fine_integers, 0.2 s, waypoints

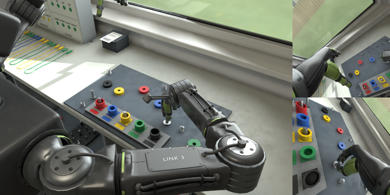R 501 -136 54, -1 0 -100, 71 71 -1, 12, tips 15 32 124, 24 59 126, 6 59 125, -10 40 66, -21 39 60. L 490 84 425, 0 0 -100, -100 0 0, 96, tips 15 12 123, 21 -106 124, 4 -106 125, -13 -107 122, -28 -104 102. Base. Camera -62 -485 709, 59 48 -65, 61 -79 -2
50070,-13558,5370,-11952,-28950,106,1163,1527,3208,12411,2351,5860,12561,604,5882,12543,-966,3999,6575,-2143,3895,5974,49021,8429,42534,22197,-22222,-50,9600,1503,1196,12310,2111,-10563,12424,398,-10617,12531,-1256,-10691,12154,-2814,-10436,10223,0,0,0

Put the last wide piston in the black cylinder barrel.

50071,-13565,5374,-11955,-28948,105,400,1528,3557,12411,2352,5259,12563,604,5386,12544,-967,4002,6590,-2126,3896,5978,49027,8401,42533,22190,-22214,-37,9600,1502,1196,12309,2112,-10564,12424,398,-10617,12530,-1256,-10691,12154,-2814,-10436,10223,9,-13,-2
